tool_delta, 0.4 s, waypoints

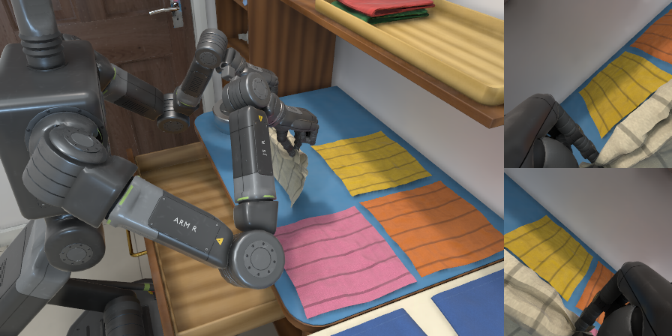R 93 522 751, 15 99 7, 89 -16 44, 0, tips 15 28 123, 19 40 122, 6 45 63, -10 43 56, -22 42 51. L 28 522 935, 16 99 3, -97 16 -20, 0, tips 14 -27 124, 19 -39 121, 6 -45 63, -10 -43 56, -22 -42 51. Base. Camera 1470, -2 61 79, 100 3 0

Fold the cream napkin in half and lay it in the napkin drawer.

R499509461495500499500t505536484i506473480m500500500r500500500l501499501 L499491461504500499499t505463484i506526480m500501501r500500500l501500500 B500500500
